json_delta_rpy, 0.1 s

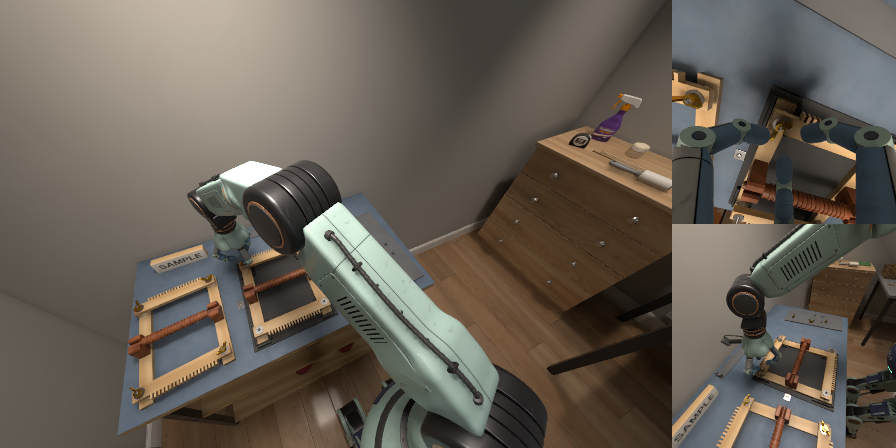R 556 271 77, 0 0 -100, -13 -99 0, 34, tips 0 -25 133, 23 14 135, -19 11 132. Base. Camera 44 177 710, 61 -28 -74, -42 -91 0

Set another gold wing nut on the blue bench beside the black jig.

{"arm": {"position": {"x": 0.9, "y": -16.8, "z": 5.0}, "rotation": {"roll": 0.0, "pitch": -0.1, "yaw": 3.5}, "grip": 0.23, "thumb": {"thumb_x": 0.0, "thumb_y": 1.1, "thumb_z": -0.7}}}
